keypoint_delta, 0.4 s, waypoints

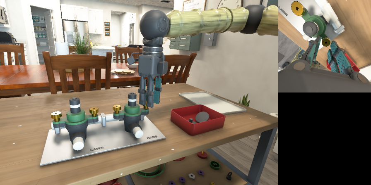R 43 184 499, 0 100 0, 56 0 83, 31. Camera 1105, 1 31 95, 100 -4 0

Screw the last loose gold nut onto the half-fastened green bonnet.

R501500511541500491462500506
